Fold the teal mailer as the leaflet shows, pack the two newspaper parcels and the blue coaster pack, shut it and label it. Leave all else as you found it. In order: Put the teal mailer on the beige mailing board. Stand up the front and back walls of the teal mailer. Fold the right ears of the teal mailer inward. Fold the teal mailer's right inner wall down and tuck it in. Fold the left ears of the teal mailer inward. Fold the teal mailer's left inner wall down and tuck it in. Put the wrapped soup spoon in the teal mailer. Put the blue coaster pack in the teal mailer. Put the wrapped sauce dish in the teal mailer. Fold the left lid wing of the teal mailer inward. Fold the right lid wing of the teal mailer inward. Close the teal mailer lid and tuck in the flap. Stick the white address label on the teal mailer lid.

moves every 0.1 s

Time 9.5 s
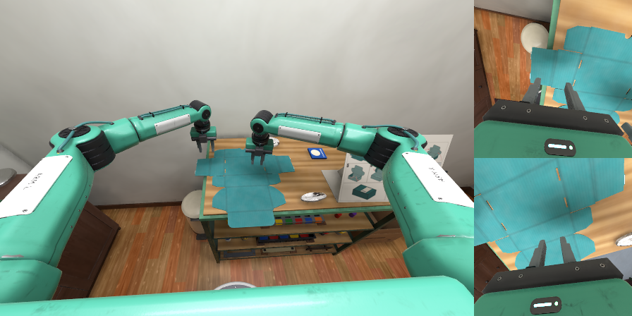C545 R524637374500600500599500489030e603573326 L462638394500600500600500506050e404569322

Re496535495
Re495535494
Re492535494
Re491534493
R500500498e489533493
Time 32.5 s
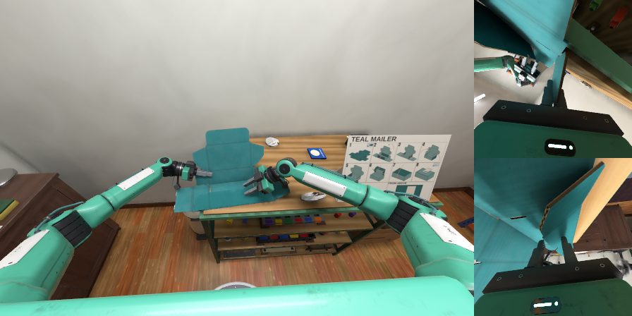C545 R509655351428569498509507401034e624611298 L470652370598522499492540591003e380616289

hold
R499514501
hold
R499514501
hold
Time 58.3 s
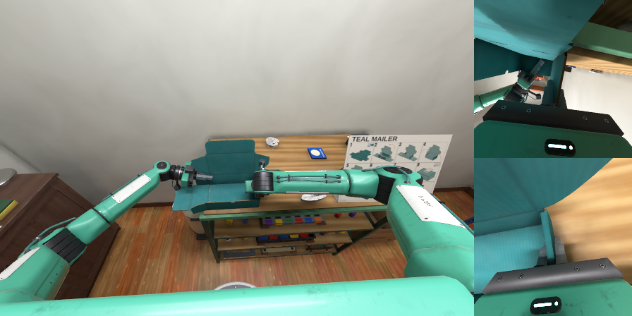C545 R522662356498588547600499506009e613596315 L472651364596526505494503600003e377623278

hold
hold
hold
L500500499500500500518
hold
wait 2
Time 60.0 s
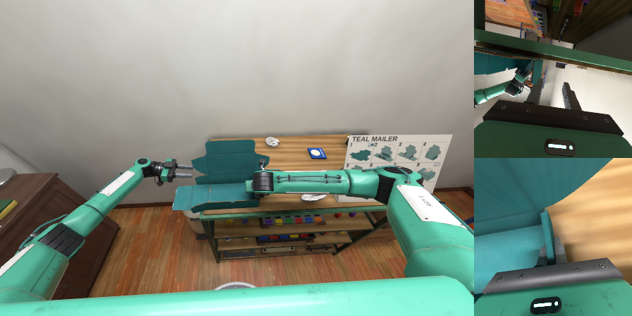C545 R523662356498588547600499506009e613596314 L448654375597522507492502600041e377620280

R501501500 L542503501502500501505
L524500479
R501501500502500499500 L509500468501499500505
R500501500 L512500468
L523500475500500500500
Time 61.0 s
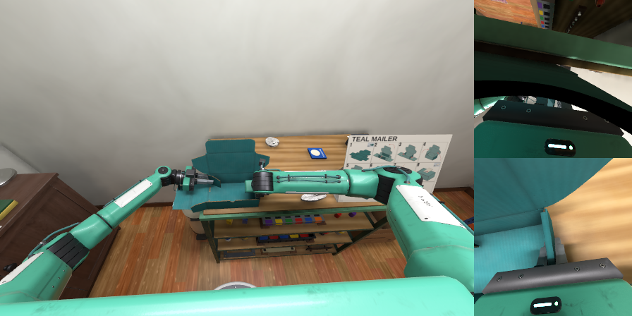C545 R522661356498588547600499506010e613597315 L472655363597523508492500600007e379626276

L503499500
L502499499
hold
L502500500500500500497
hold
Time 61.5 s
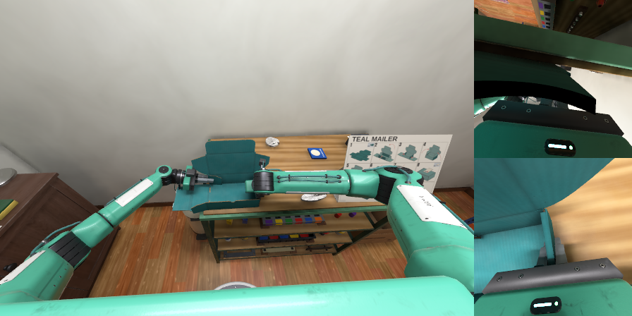C545 R523662356498588547600499507009e613596315 L473655363597523506493501600006e380626277

hold
L502499500501498500506
hold
hold
hold
hold
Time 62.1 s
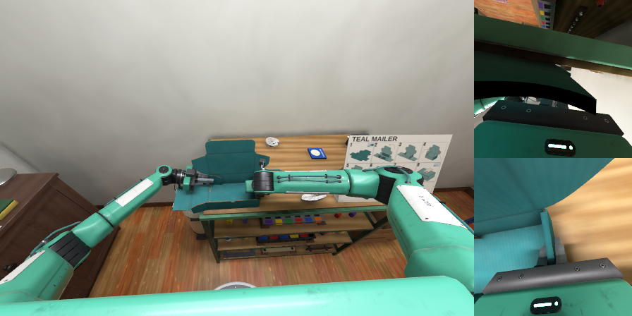C545 R523661356498588547600499507009e613596315 L473655363597523507493501600006e380626277

L500499497501499500514
L497499495501499500520
L490497495
L483496495
L473496495
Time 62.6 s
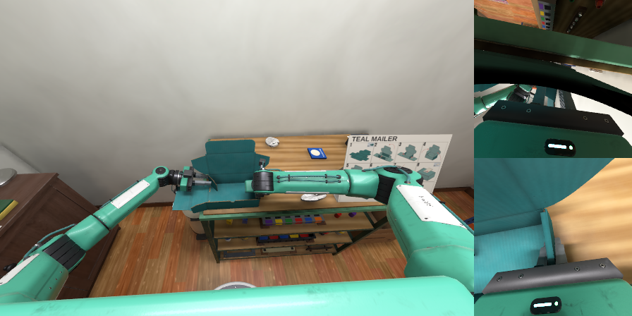C545 R522661356498588547600499506009e613596315 L469654362597523508492500600026e377626274

L467496492500500501514
L465496477499500506500
L466497458499500510500
L466497447499500513500
L469498445499500513500
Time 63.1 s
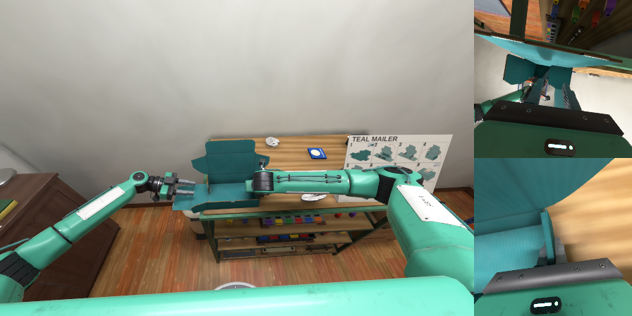C545 R523661356498588547600499506009e613596315 L451653346593535508492500600040e360615260

L482499443499500513500e465461465
L496501440499500513500e471461470
L504501438499501513500
L508501441499501511500
L518502463499500507500
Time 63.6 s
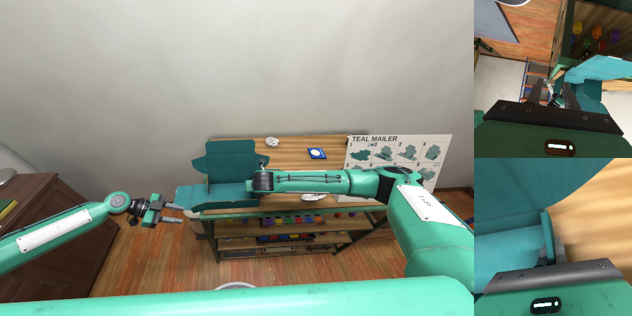C545 R523661356498588547600499506009e613596315 L448653315583556507492500600040e345595243

L528503488
L534503501
L532502505
L514500513
L496499525500500500505
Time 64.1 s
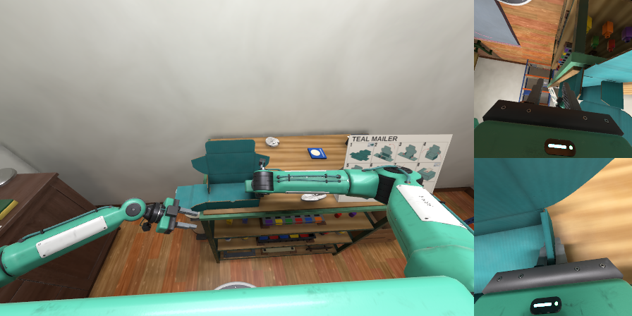C545 R522661356498588547600499506009e613596315 L461654315581558507492500600040e350603249

L493499531
L503499531500500500505
L515499527
L522500522
L526500514
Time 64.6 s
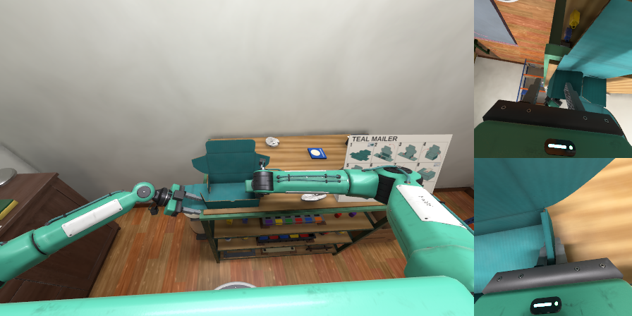C545 R523661356498588547600499506009e613596315 L464654330581558506492501600050e356609259

L526499508501500500460
L523499502501500500460
L519499497500500500460e508504511
L512499495500500500478
L505499498
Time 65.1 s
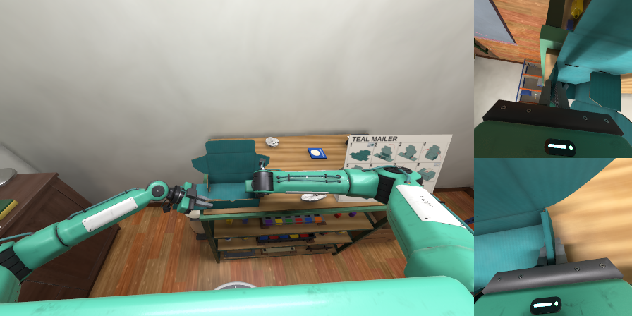C545 R523661356498588547600499506009e613596315 L474655331581558507492500600010e361613266

hold
L501500498500500500497
hold
hold
L501500498499501500506
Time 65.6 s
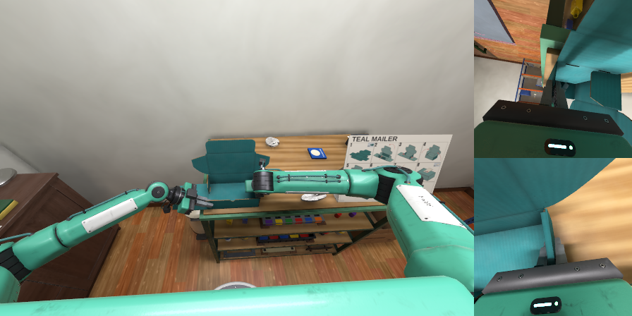C545 R523661356498588547600499506009e613596315 L474655331581558508491499600006e361613265

hold
hold
hold
hold
L501501501500502500514
L499501504500503500520
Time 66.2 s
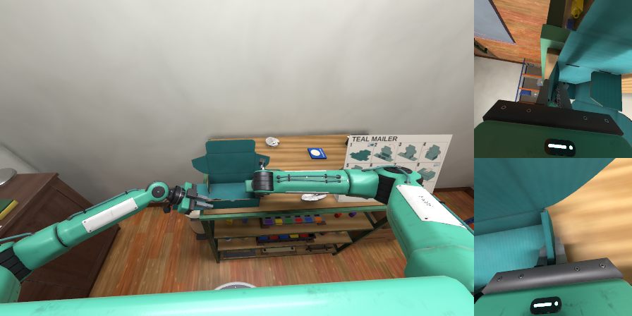C545 R523661356498588547600499506009e613596315 L475655331581558507492500600020e361613266

L492496504
L484490503
L472487501503503502500
L461486501508508504500
L457483504518519510500
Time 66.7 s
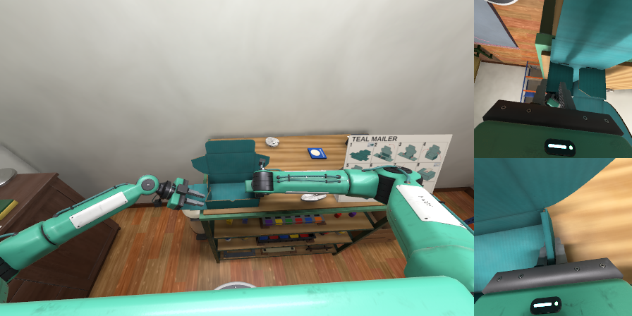C545 R523661356498588547600499506009e613596315 L463650333580560504499495600026e356608263

L458480509528530516474
L459479512534535520500
L458481513535536521500
R501501499502500501500 L458492515535536520500
R501501499502500503500 L457503518534536520500
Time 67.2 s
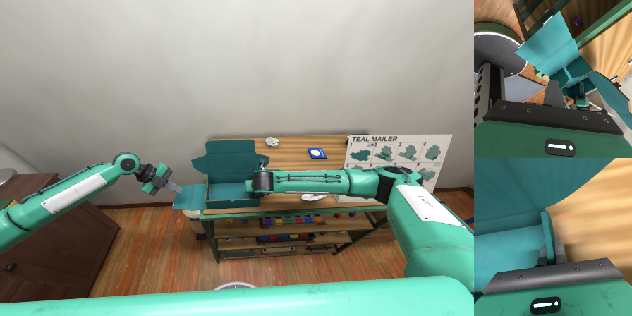C545 R523661356498588548600500506009e613596315 L441642340558582504561454564000e351596264

R502501499501500504500 L457510520535536520500e493487495
R502502500501500505500 L460513518532533519500
R502501500501500505500 L474523512522522513500
R502501500501500505500 L492534505510510505500
R501501500501500504500 L507535502503503497500
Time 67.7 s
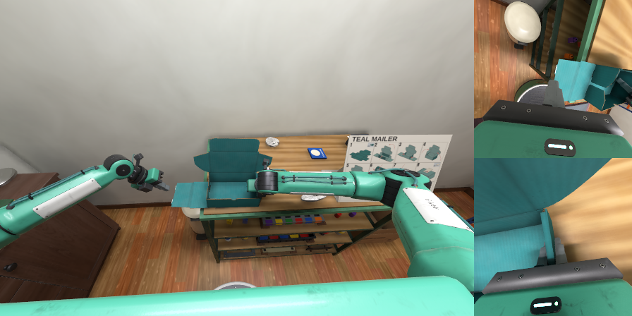C545 R523661357491588547600507506009e617597312 L424653347541589520590457506000e349594261

R501501499501500503500 L517527501501500492500
R501501499 L524509500502499487500
R501501499502500499500 L528491500504498485512
R499501499502500497500 L530474500506497488500
R495501499502499497500 L535467500508495493537
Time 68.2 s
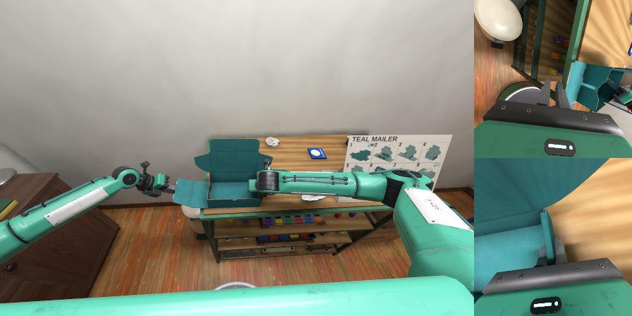C545 R524661356493588547600506505010e617597312 L435655348557578525580440505012e351599259

R497501499502500496500 L535466501509493501500
R496501499502499496500 L540469499510493508535
L541476499513492515500
R499502499502500498500 L538480499516490520500
L527485499514491516500
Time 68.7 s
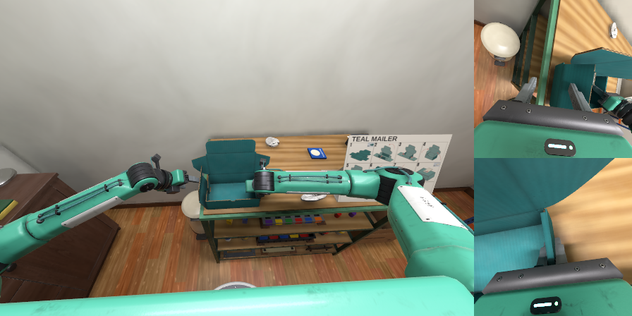C545 R523661356497588547600499507009e614597314 L454641349538579549589454505068e357604268

L512491499
R499502499501501499500
hold
hold
hold
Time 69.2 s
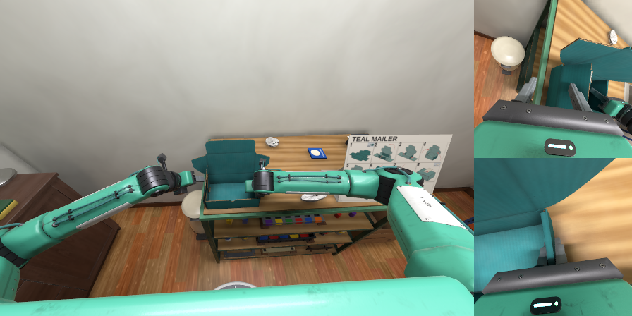C545 R523661356498588547600499507009e613597314 L456639348531578555591460506068e360607271

L511496500503499502500
L520493501504498503500
L523496502500500500500e516507519
L519502504494503496500
L515507504493504495500
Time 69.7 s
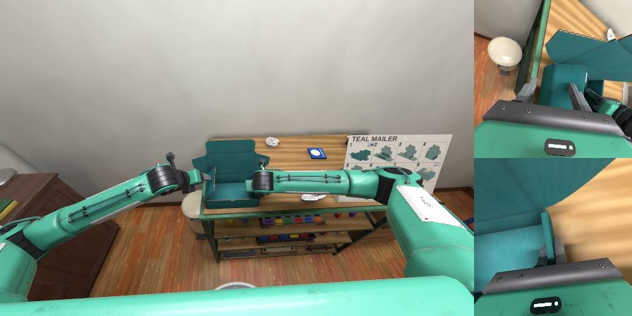C545 R523661356498588547600499505009e613597315 L464639350531578554591460506067e366610278

L514509504495503496500
L513512505497501499500
L513513506499500502497
L511513507499500509500
L509513507499500516493
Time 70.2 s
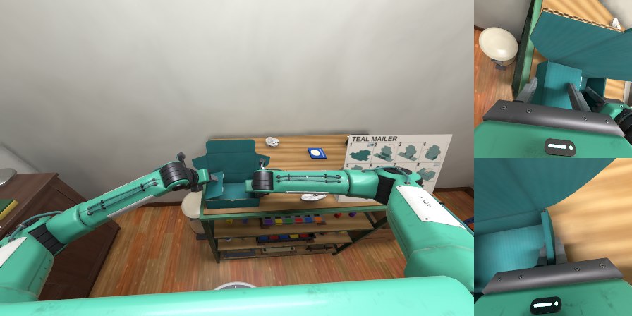C545 R523662356498588547600499505009e613597315 L471645353531582549592462506065e373613283

L506514507499500521500
L502514506499499524496
L499514503499499522500
L497515500499500516494
L496515499499500509500e508500506
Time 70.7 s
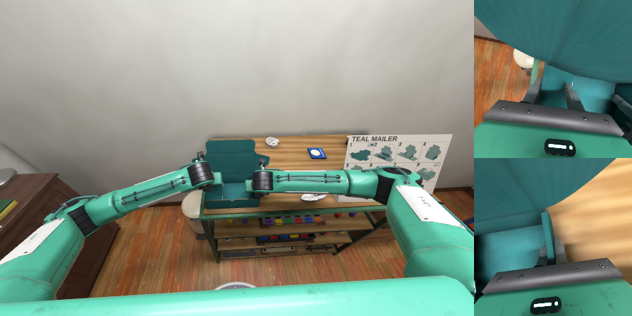C545 R522662356498589546600499505009e612597314 L472652355499588547600498506048e386614296

L495516498500500503490e501501500
L494513499
L495511498500500500488
L495505499
L498503499500500500488
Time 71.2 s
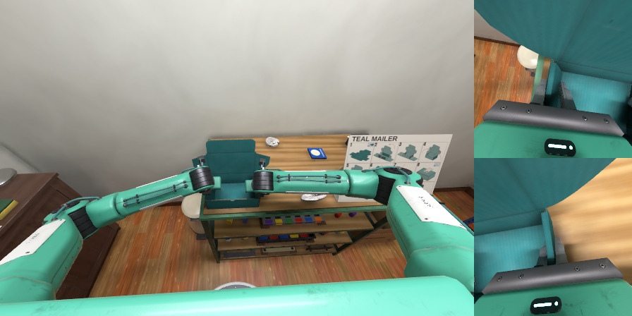C545 R523662356498589547600499506009e613597315 L469658355497588547600501506027e385614295

L497499499
L497496499500499501490
L498494499500500501490
L499493499500500502490
L500495499500500502491
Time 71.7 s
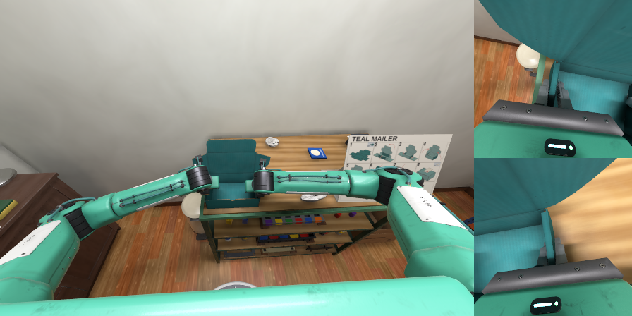C545 R523661356497588547600500506009e613597314 L468656355498588547600499506017e383614294

hold
hold
L501494499500500501493
L501491499
hold
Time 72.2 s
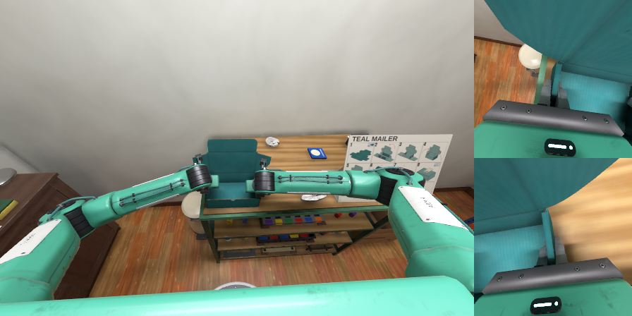C545 R523661356496588547600501506010e614597314 L467655355496588547600501507010e384613295

hold
L504495498500500498497
hold
L504496498
R500502499
L504498498
L504505498
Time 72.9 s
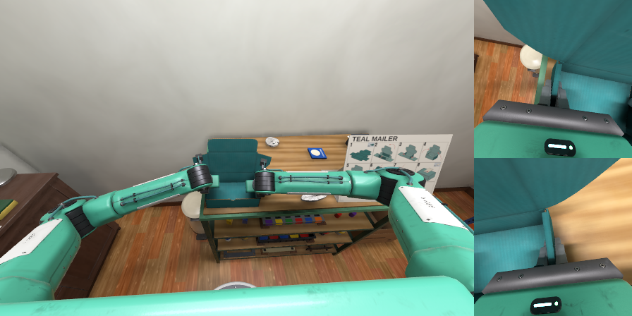C545 R523661356496588548600501506010e614597314 L467655355495588547600502507009e384613295

L504513499
L503517499
L503518499
L502522498
L502526498499500500507
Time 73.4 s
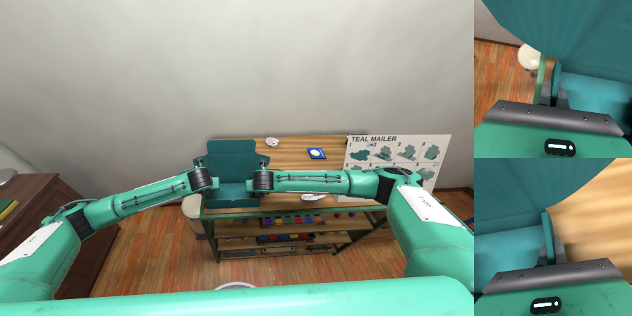C545 R523662357499589547600499505009e613597315 L468659356497588548600501506010e384615294

L502529498
L502522500e504506498
L502516500
L502514500501499500506
L502510500
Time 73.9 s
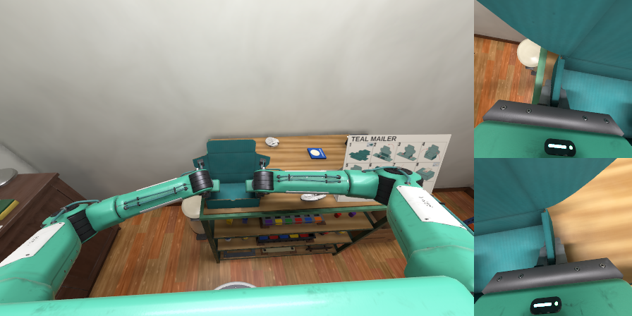C545 R523662357498588547600499505009e613597315 L468663356497589545600501506010e384616294

L502504500
L502499500
L502495500
L503494500
hold
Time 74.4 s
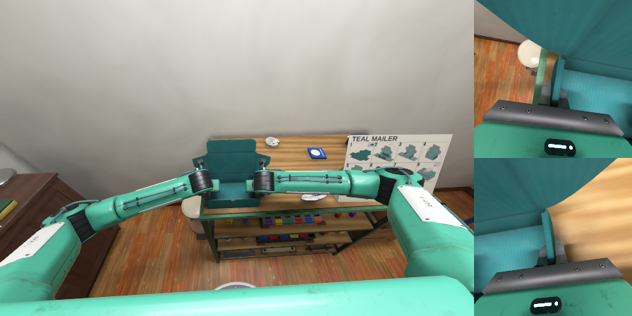C545 R523661356498588548600500506009e614597314 L468662355496589546600501506010e384616293

hold
hold
R498502498501500498521 L503497500501500499521
hold
L501498499
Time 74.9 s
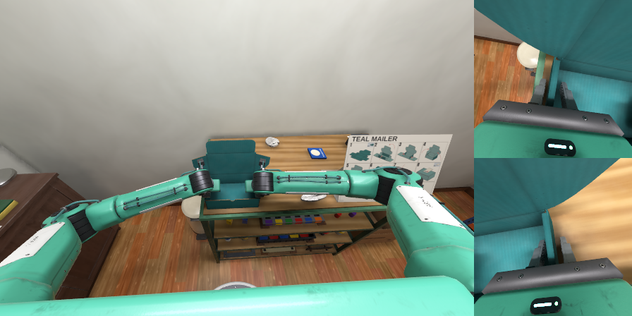C545 R523661356498588548600499506030e613597314 L468662355497588547600500506031e384616293

hold
R499499497 L500497498
R500482488e502492502 L500482490
R500463478501500500540e506484503 L501465481
R501451472501501500540e507481504 L502455475
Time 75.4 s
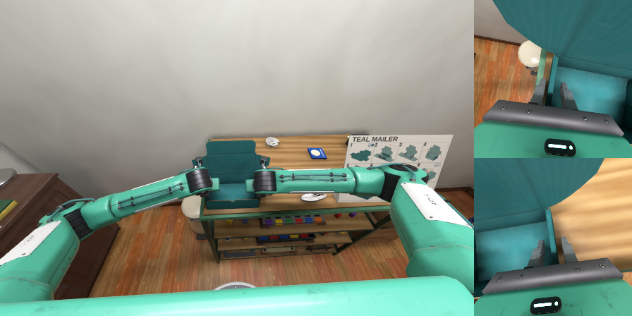C545 R523651350499587548600498506045e614594315 L469652350497588547600500506031e383614293

R505453473500504501538e507483502 L500454473499500500500
R526471484497519503500e516491493 L489459469492500500500
R549491494493535506500e526499481 L476464464484500500500
R561501498492543508500e533502473 L468467461479500499500e473473494
R562501498493545508500e534500471 L465467459477501499500e464455494
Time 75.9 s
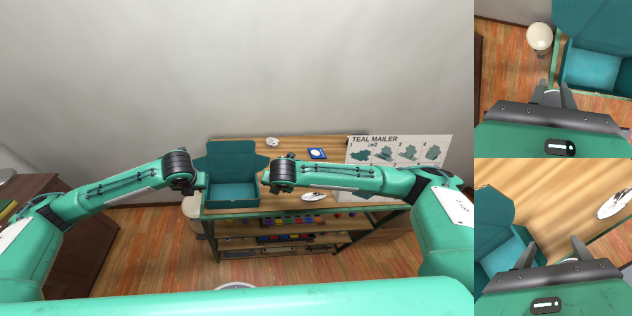C545 R543642345512592537590506456072e625590308 L459632332498597526600500506031e375604293

R562501498493545508500e532498470 L462468457476501499500e461445490
R562501499492545508500e532495468 L463469459477500499500e465450485
R561502498492544508500e530492467 L478481474485500499500e480471490
R562502499493543508500e529490466 L492492490
R564503499494537507500e528488464 L499499498498500500500
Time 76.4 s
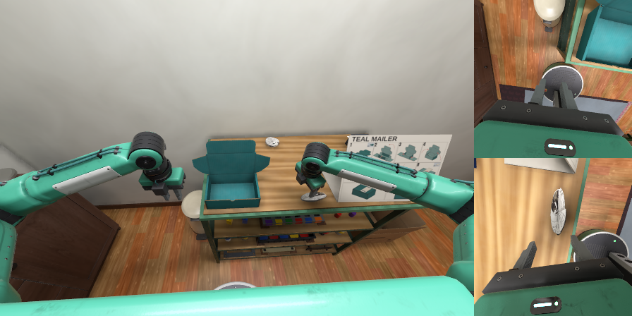C545 R576643345518598511529505404072e642586291 L447622319500600501600500505031e361585289

R560505499495529505500e524487467
R538521498497517503500
R514535499499506501500
R500528499
R498511500
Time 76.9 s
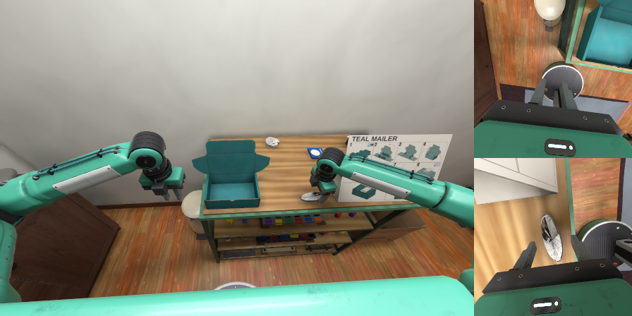C545 R589654345515599503508501400072e648586281 L447622319500600500600500505031e361585288

hold
hold
hold
hold
R499498500 L499500500
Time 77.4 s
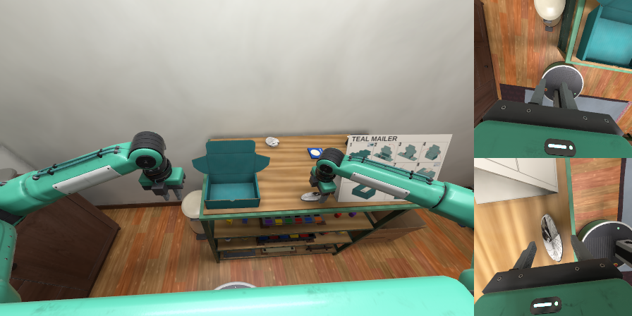C545 R589654345515599503508502400072e648586281 L447622319500600500600500505031e361585289

L498501500
hold
hold
hold
R500509499500497500500
R501517499500495499500
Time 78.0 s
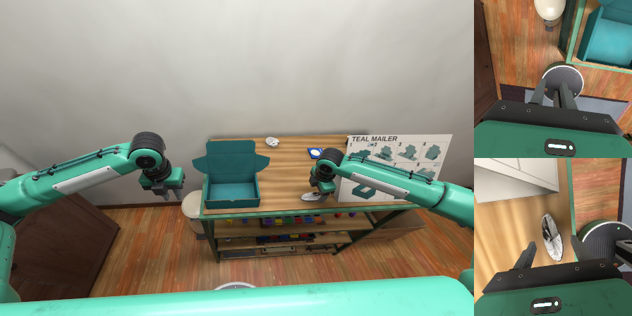C545 R589655345515599503510502401072e648586281 L446622319500600500600500505031e361585288

R501519499500496499500
R500516499
R499512500
R499509499
hold
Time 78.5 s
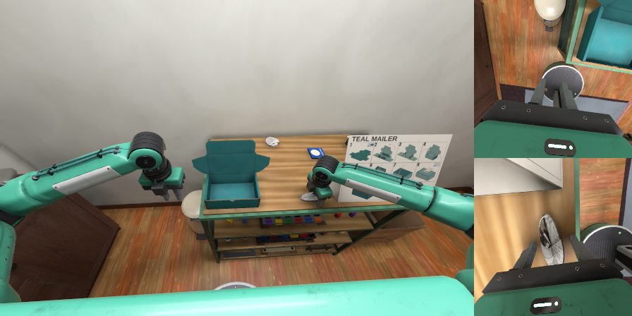C545 R589663345516599504513501401072e647589282 L446622319500600500600500505031e361585288

hold
hold
R500499499500500500497
hold
R500499499500500500497
R500499499500500500497
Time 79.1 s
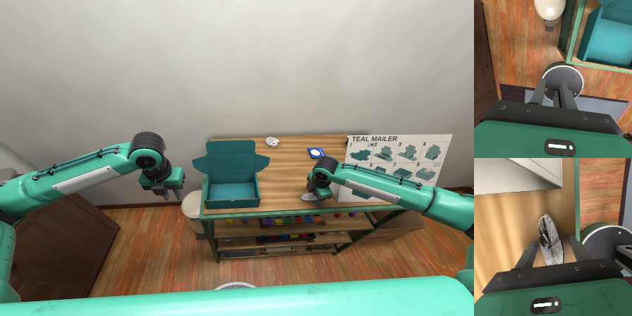C545 R589664345516599503514501401068e647590282 L446622319500600500600500505031e361585288

R500499499500500500497
R500499500501500500497
R499499500501500500497
R499499499500500500497
R499500499500500500497
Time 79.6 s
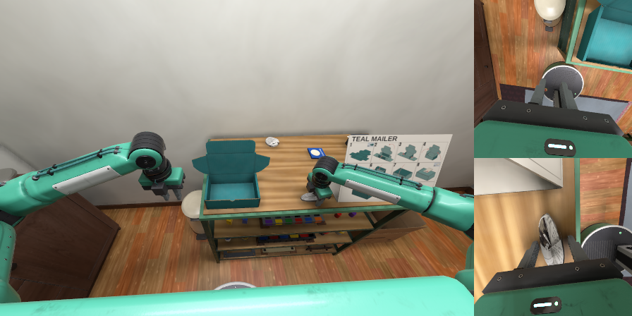C545 R589664345516599504514502401060e647590282 L446622319500600500600500505031e361585288

R500499499500500500497
R500499499500500500497
R500499499500500500497
R500499499500500500497
R500499499500500500497
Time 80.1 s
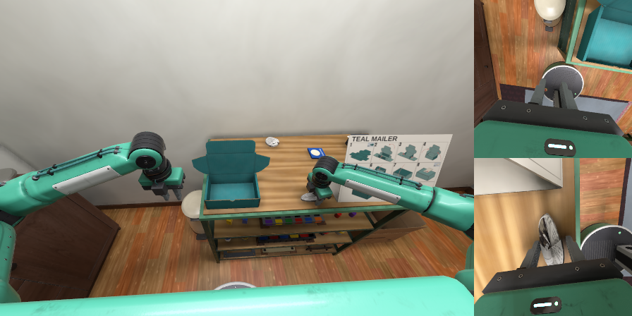C545 R589664345516599503514501401053e647590281 L446622319500600500600500505031e361585288

R500499499500500500497
R499499499500500500497
R499499499501500500497
R499499499501500500497
R500499499500500500497
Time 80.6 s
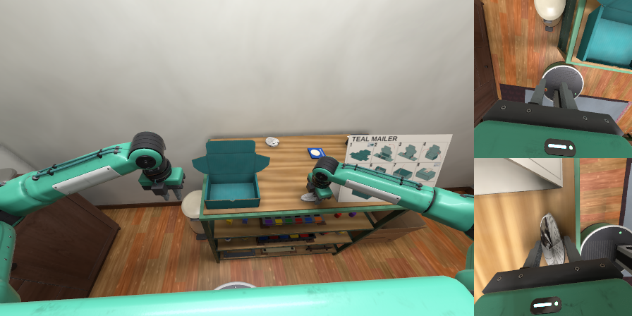C545 R589664345516599504514502401045e647590281 L446622319500600500600500505031e361585288

R500499499500500500497
R500499499500500500497
R500499499500500500497
hold
R500499499500500500497
R500499499500500500497
R500499499500500500497
R499499499500500500497
R499499499500500500497
hold
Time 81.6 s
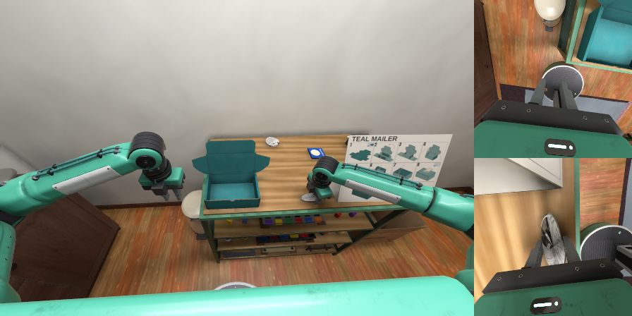C545 R589664345516599504514501401041e647590281 L446622319500600500600500505031e361585288

R500489499500500500497
R499471499
R488461500500497500500e500487508
R469466500500492500500
R450474501500488500500
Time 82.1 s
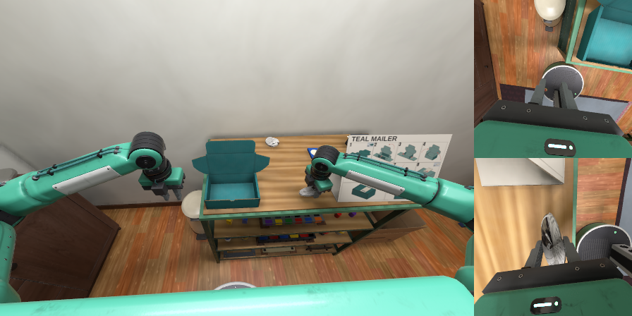C545 R580650345515599505521502402041e646586285 L446622320500600500600500505031e361585288

R437479502500484499500
R432481503500482499500
R432482503499482500500e458509545
R432482502499482500500e455505544
R432482502500482500500e449503543
